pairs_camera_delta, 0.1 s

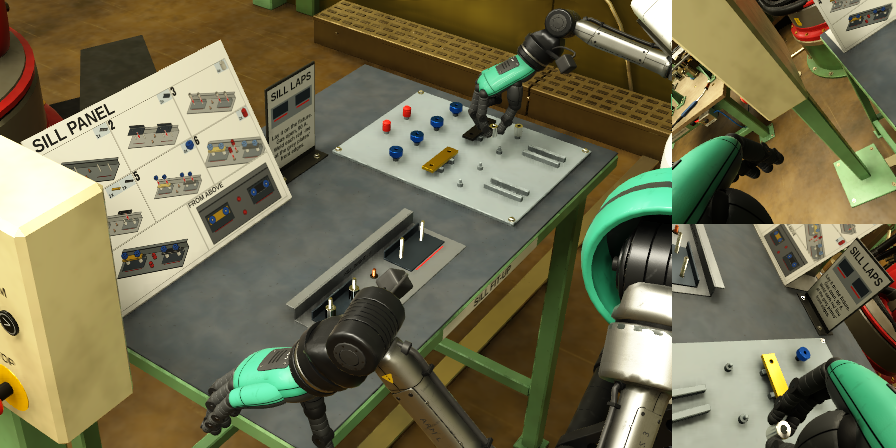R 287 -174 1873, -1 81 58, -100 5 -8, 7, tips 15 36 124, 23 59 125, 6 57 125, -10 41 57, -22 42 51. L -60 214 1069, -1 81 59, 88 28 -38, 96, tips 15 12 123, 21 -106 124, 4 -106 125, -13 -107 122, -28 -104 102. Base. Camera 1029, 1 -81 -59

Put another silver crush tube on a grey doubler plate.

R: position x=-31 y=+27 z=-42 rotation rx=+0.1 ry=-6.9 rz=-5.0 grip=-7 thumb thumb_x=+1 thumb_y=+9 thumb_z=-3 index index_x=-1 index_y=-5 index_z=-2 middle middle_x=+0 middle_y=-5 middle_z=-2 ring ring_x=+0 ring_y=+2 ring_z=-1 little little_x=+0 little_y=+0 little_z=+0 | L: position x=+0 y=+0 z=+0 | base forward=+0 left=+0 turn_left=+0.0
